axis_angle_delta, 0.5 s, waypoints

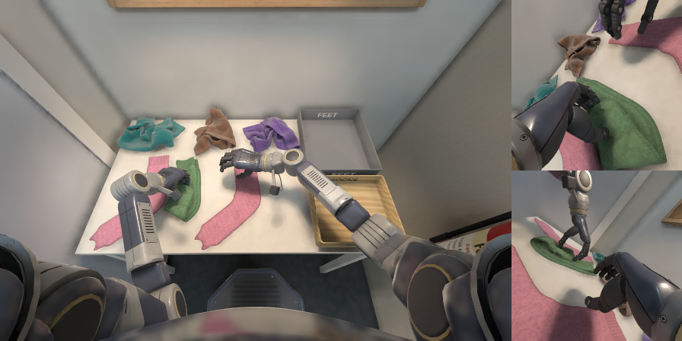R 494 89 865, 12 56 -82, 17 80 57, 50, tips 15 14 125, 21 79 126, 4 79 125, -13 80 122, -27 82 110. L 444 271 826, -3 1 -100, -95 31 3, 56, tips 15 -11 125, 21 -81 125, 4 -82 125, -13 -81 121, -28 -84 110. Base. Head 0 58. Camera 102 0 1508, 53 0 -85, 0 -100 0

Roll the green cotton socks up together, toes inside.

right position: 0.0 0.0 0.0; gripper: 5.0; thumb: 0.0 0.0 0.0; middle: 0.0 0.0 0.0; little: 0.0 0.0 0.0
left position: -0.7 0.3 0.0; gripper: 4.0; thumb: 0.0 -0.7 0.0; index: 0.0 1.0 0.0; middle: 0.0 1.0 0.0; ring: 0.0 1.0 0.0; little: 0.0 0.8 -0.1
base: 0.0 0.0 0.0
